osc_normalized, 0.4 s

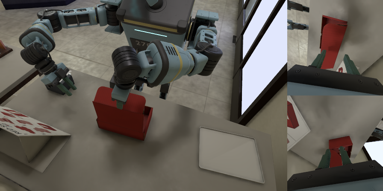R 533 -264 185, -1 52 -85, -100 -6 -2, 30. L 572 21 291, -17 -18 -97, 98 5 -18, 58. Base. Camera 937 205 778, -63 -18 -76, -32 95 4

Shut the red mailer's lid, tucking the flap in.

[0.000, 0.000, 0.000, 0.000, 0.000, 0.000, 0.45, 0.000, -0.005, -0.050, 0.001, 0.001, -0.007, -0.05, 0.000, 0.000, 0.000]
